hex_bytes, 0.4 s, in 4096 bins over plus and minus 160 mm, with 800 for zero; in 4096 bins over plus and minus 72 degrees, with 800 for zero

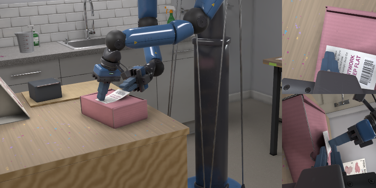R -86 386 1403, -58 16 -79, -13 -99 -10, 12. L -170 394 1338, -32 94 13, 77 18 61, 0. Base. Camera 484, -2 28 96, 100 5 0

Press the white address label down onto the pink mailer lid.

7747FC64B800800800DEE8228147BE800800800FFF800800800
